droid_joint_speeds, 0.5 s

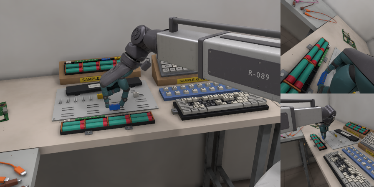R joints -8 86 142 34 -71 -71, 686 197 36, 1 -1 -100, 32 95 0, 11, tips 15 25 122, 15 69 123, 7 32 72, -8 28 65, -17 31 57. Torso joints 592. Base. Camera -117 513 494, 80 -41 -44, -47 -88 -4

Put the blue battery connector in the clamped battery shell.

[-0.02, -0.03, -0.031, 0.00, 0.03, 0.00, 1.00, 0.000, 0.000, 0.000, 0.000, 0.000, 0.000, 0.000, 0.000, -0.002, 0.000, 0.000, 0.000, 0.000, 0.000, 0.000, 0.000, 0.000, 0.000, 0.000]
